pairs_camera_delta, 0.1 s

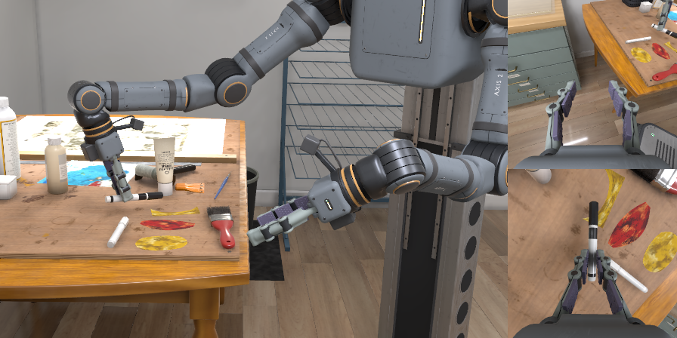R -291 51 1439, 25 88 41, 58 20 -79, 13. L 16 91 1016, -85 42 32, 22 -27 94, 59. Camera 524, 2 -96 -28

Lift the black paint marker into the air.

R: position x=+3 y=-5 z=-13 rotation rx=-0.3 ry=+11.8 rz=+2.2 grip=-3 | L: position x=-19 y=-4 z=+14 rotation rx=+0.1 ry=+6.1 rz=+2.2 grip=-7
